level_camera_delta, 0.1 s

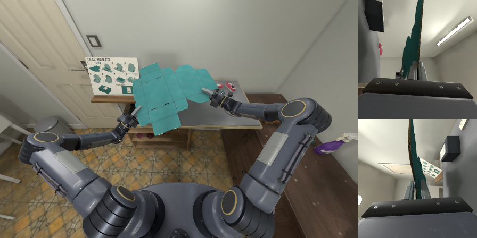R 151 458 600, -80 -10 59, -2 99 14, 16. L -238 524 519, 63 -43 65, -36 -90 -25, 3. Base. Head 0 50. Camera 1588, 0 77 64, 100 0 0

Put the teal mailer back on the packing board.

R496499503500500500484 L500500500500500499497 B500500500
